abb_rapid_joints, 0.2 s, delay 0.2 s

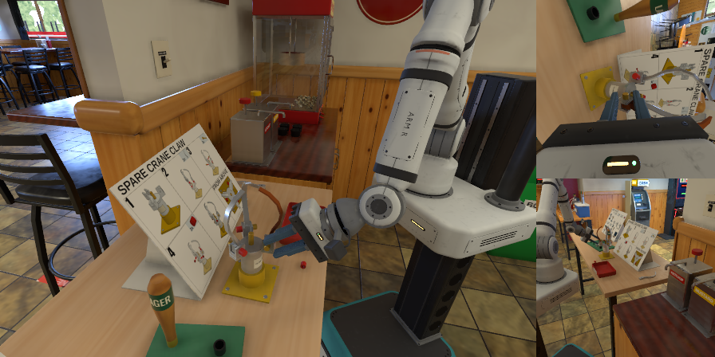R joints -33 34 121 -95 48 59, 590 144 1036, 69 -44 -58, 49 -31 82, 26. Torso joints 605. Base. Camera 751 558 1423, -29 -84 -46, -95 32 1
MoveAbsJ [-32.8,34.4,120.6,-94.8,48.3,58.7], vmax, fine, tool0;
g_MoveTo 25.8;
Set_torso [605.1];
Set_base [0.0,0.0,0.0];

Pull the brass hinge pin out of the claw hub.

MoveAbsJ [-31.7,35.7,119.8,-96.4,48.2,59.6], vmax, fine, tool0;
